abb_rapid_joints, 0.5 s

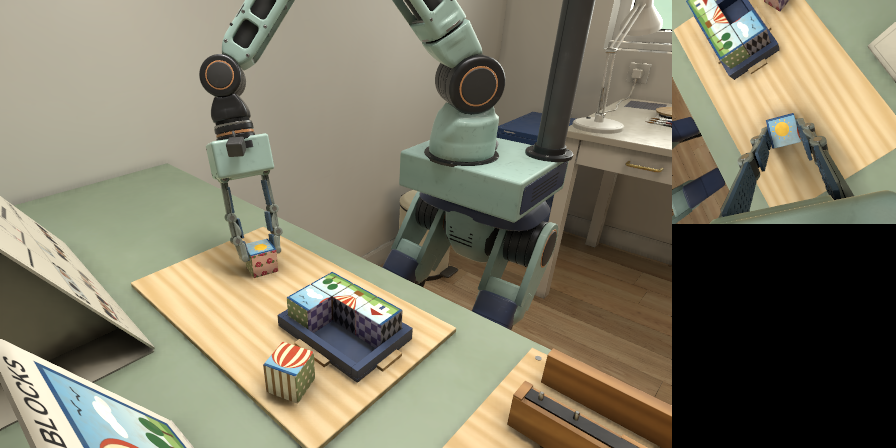R joints 39 32 15 110 18 43 -112, 470 -117 55, 11 33 -94, 95 -31 0, 44. Torso joints 303. Base. Camera 860 475 453, -62 -64 -46, -71 71 -2
MoveAbsJ [39.1,31.7,14.9,110.4,18.0,43.1,-111.5], vmax, fine, tool0;
g_MoveTo 43.7;
Set_torso [302.9];
Set_base [0.0,0.0,0.0];

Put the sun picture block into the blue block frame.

MoveAbsJ [38.2,24.3,14.5,111.5,18.3,46.4,-106.3], vmax, fine, tool0;
g_MoveTo 31.9;
Set_base [-0.2,-0.2,0.0];
